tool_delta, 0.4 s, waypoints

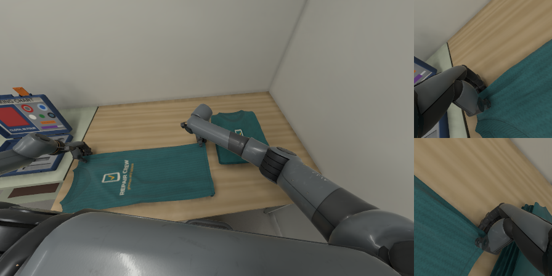R -37 644 426, 8 88 -47, -14 48 87, 19, tips 17 29 123, 25 63 125, 6 65 124, -14 68 122. L -627 644 334, 5 97 -24, 15 -25 -96, 19, tips 17 -29 123, 25 -64 125, 6 -65 125, -14 -67 121. Base. Head 7 54. Camera 1470, 0 81 58, 100 0 0

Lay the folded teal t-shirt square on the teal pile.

R500501498497500500518t499492501i501511499m500509500r499505498 L501499499500500500518t499509501i501491500m500491499r499494500 B500500500
